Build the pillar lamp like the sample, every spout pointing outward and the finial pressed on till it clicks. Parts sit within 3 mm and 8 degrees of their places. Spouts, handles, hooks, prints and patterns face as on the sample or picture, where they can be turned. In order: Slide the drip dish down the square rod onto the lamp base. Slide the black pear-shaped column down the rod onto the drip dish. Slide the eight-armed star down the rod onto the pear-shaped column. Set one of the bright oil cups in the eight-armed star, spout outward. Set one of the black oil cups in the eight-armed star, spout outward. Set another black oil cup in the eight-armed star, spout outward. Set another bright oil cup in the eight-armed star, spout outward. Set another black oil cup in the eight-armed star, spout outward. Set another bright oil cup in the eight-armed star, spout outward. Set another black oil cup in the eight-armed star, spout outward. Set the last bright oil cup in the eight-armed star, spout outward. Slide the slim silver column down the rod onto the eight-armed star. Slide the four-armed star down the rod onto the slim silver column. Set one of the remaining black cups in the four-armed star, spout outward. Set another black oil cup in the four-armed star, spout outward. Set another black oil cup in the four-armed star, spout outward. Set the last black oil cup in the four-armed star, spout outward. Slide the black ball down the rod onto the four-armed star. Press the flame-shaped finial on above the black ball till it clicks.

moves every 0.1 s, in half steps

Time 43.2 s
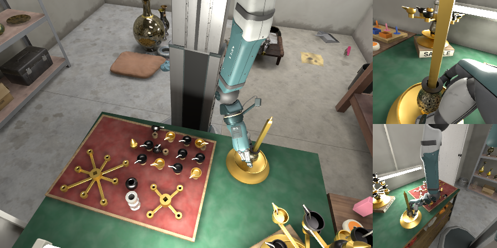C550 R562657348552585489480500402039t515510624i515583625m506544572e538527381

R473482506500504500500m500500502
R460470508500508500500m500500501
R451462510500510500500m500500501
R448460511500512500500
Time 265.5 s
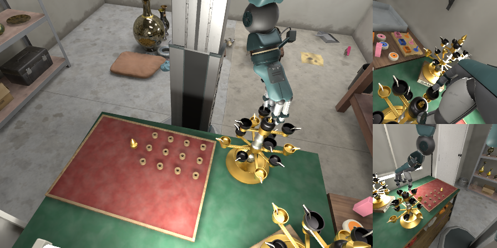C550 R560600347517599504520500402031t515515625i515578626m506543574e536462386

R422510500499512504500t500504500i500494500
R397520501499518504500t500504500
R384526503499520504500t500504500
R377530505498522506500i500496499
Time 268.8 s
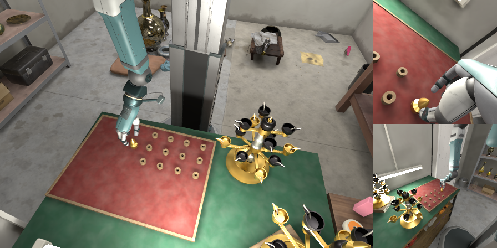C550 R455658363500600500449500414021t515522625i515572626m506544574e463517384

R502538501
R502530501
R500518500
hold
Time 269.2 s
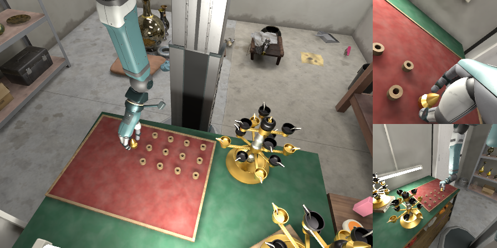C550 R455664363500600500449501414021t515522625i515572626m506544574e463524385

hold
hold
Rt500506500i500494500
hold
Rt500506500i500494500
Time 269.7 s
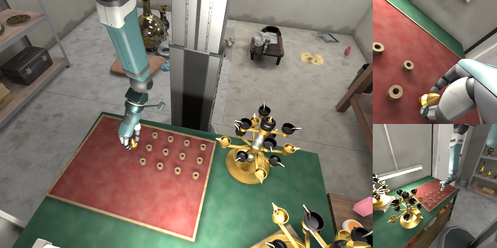C550 R455664363500600500449500414014t515526625i516568626m506543574e464524385

Rt500505500i500494500
Rt500505500i500494500
Rt500504500i500493500
Rt500505500i501493500
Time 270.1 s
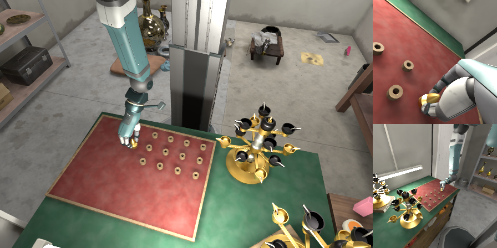C550 R455664363500600500449500414007t515530625i515561626m506543574e464524385

Rt500500499
Rt500507498i501493498
Rt501513496i501489495m500500497
R500500500t502518495i502485494
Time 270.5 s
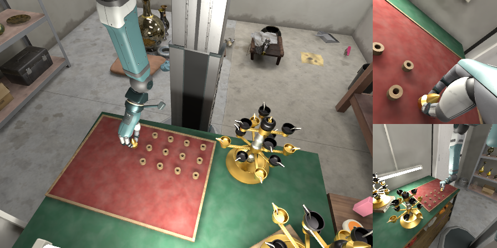C550 R455664363500600500449500414004t515532624i516558625m506544573e464524385

Rm500500497
Rt502517495m500500497
Rt502516495m500500497
R500496500m500500497
R500488500
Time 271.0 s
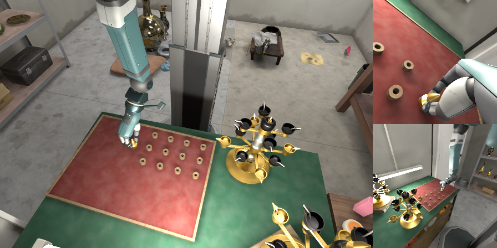C550 R455664363500600500449500414003t515533624i516559626m506544569e463524385

R500474500i503485494m500500497
R500460500
R500448500
R500440500m500500497
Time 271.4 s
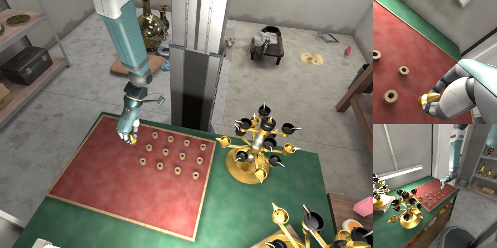C550 R455657363500600500449500414003t515533624i517559625m507544566e463516383

R500446500
R500460500
R500476500m500501499
hold
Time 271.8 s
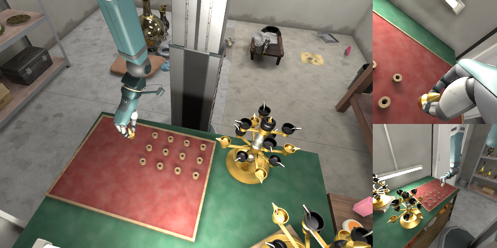C550 R455648363500600500449500414003t515533624i517559625m507544563e462508382

hold
hold
hold
R509488497500498500500
R521474492500494500500
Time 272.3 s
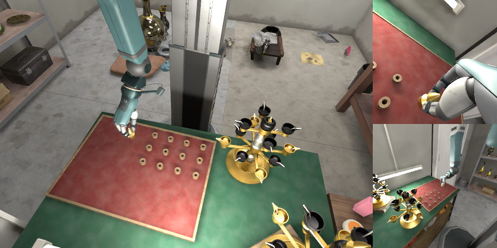C550 R456647363500600500449500414004t515533624i517559625m507545563e462507382

R543454484500486500500
R566440477500480500500
R589430472500474500500
R602426470500472500500
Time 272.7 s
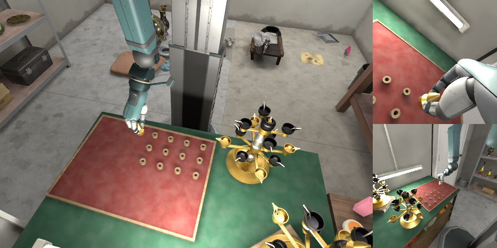C550 R468636359500600500461500408004t515533624i517559625m507545563e472496377

R611424468500470500500
R615426469500468500500
R617430470500468500500
R620432473501468498500t503515495
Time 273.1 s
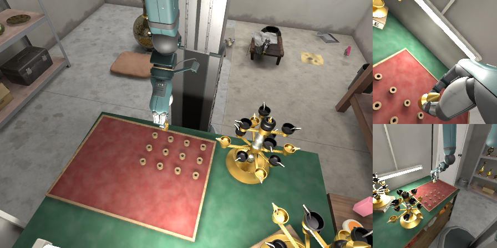C550 R489621353499600500482500402004t515533624i517559625m507545563e490481374

R621434476501468498500
R624434479501468498500
R626436481500468500500
R627440484500468500500
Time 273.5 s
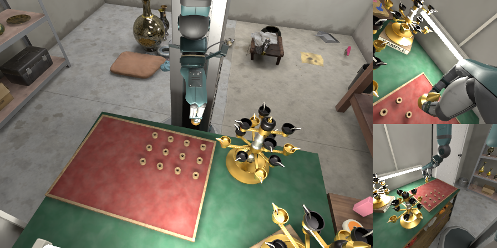C550 R513608349500600500505500400004t516533624i517559625m507545563e509467377

R628444486500468500500
R631448489501468498500
R634456494501470498500
R635464497499470497500
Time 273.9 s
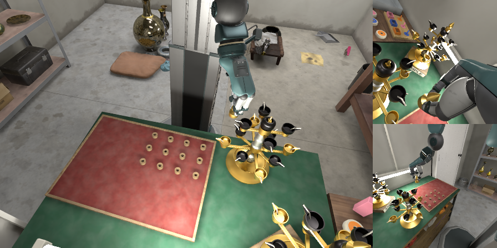C550 R539597347499600500527501404004t516533624i517559625m507545563e525457385

R626476500499472497500
R613486502500476500500
R579502502500484500500
R544514501500492500500
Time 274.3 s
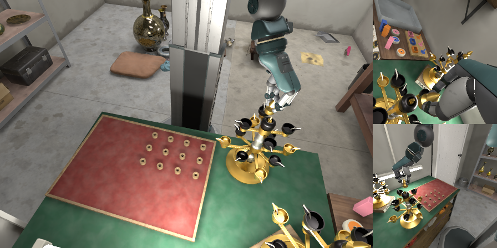C550 R560595347500600500543500410004t516533624i517559625m507545563e536456390

R516514501
hold
R501500503500500500500
hold
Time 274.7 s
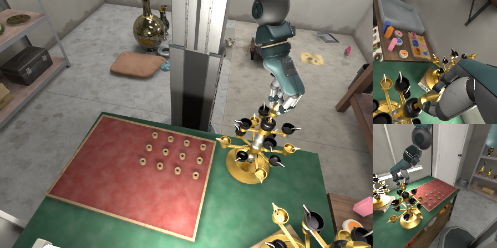C550 R562596347500600500544500410004t516533624i517559625m507545563e538458389

hold
hold
R500504500498500499500
R499510502
R499514502
